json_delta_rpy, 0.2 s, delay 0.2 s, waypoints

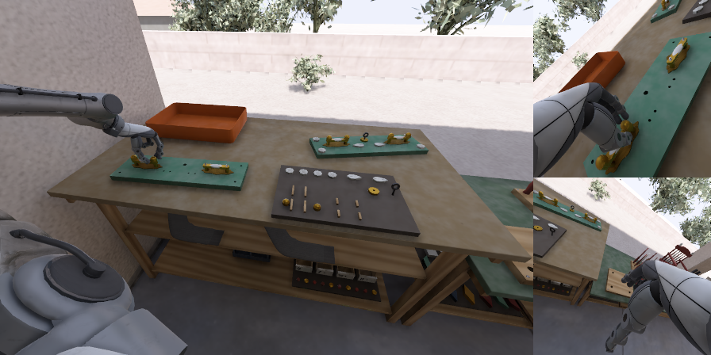R 501 -450 255, 0 0 -100, 100 0 0, 104, tips 9 -10 133, 25 112 135, 7 113 135, -11 113 131. L 481 714 63, 0 0 -100, -100 8 0, 24, tips 15 -30 134, 25 -71 136, 6 -70 135, -11 -43 71. Base. Head 29 39. Camera 128 43 482, 68 38 -63, 49 -87 0

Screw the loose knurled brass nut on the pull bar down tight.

{"right": {"position": {"x": 0.0, "y": 0.1, "z": 0.0}, "rotation": {"roll": 0.1, "pitch": 0.0, "yaw": 0.0}}, "left": {"position": {"x": 0.1, "y": -0.7, "z": 0.2}, "rotation": {"roll": 0.2, "pitch": 0.0, "yaw": 23.5}, "thumb": {"thumb_x": -0.2, "thumb_y": 0.4, "thumb_z": 0.0}, "index": {"index_x": 0.0, "index_y": -0.6, "index_z": 0.0}, "middle": {"middle_x": 0.0, "middle_y": -0.2, "middle_z": 0.1}, "ring": {"ring_x": 0.0, "ring_y": 0.0, "ring_z": 0.1}}, "head": {"pan": -0.1, "tilt": 0.0}}
